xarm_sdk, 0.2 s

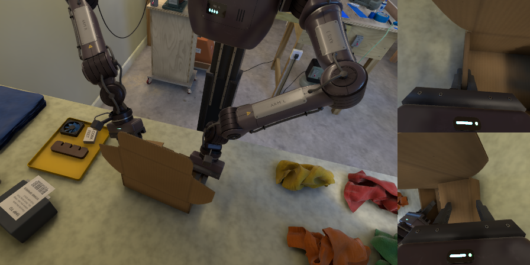R 512 -131 99, 30 44 -85, -2 -88 -47, 59. L 507 91 30, 54 -1 -84, -2 -100 1, 9. Base. Camera 897 148 741, -66 -15 -74, -34 93 12
right.set_servo_cartesian([511.7, -130.7, 99.5, -151.0, -14.6, -9.4])
right.set_gripper_position(459)
left.set_servo_cartesian([507.1, 91.1, 29.7, 179.5, -33.0, -0.6])
left.set_gripper_position(71)
base.move(0.0, 0.0, 0.0)

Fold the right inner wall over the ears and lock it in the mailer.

right.set_servo_cartesian([510.9, -125.0, 88.1, -159.2, -20.5, -8.7])
right.set_gripper_position(463)
left.set_servo_cartesian([506.1, 91.8, 21.9, 179.7, -33.0, -0.8])
left.set_gripper_position(0)
base.move(0.0, 0.1, 0.0)
